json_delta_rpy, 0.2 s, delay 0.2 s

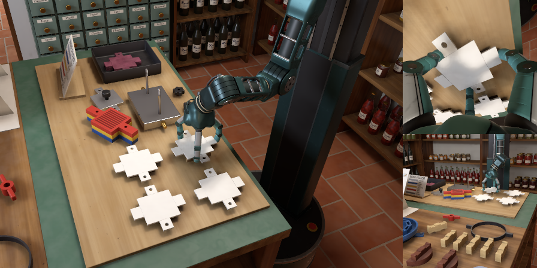R 431 -65 37, 0 0 -100, -24 97 0, 109, tips 0 -62 153, 57 33 152, -52 30 153. Base. Camera 1082 557 856, -55 -52 -65, -72 69 6

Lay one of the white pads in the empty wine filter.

{"arm": {"position": {"x": -2.8, "y": -17.0, "z": 37.9}, "grip": 0.64}}
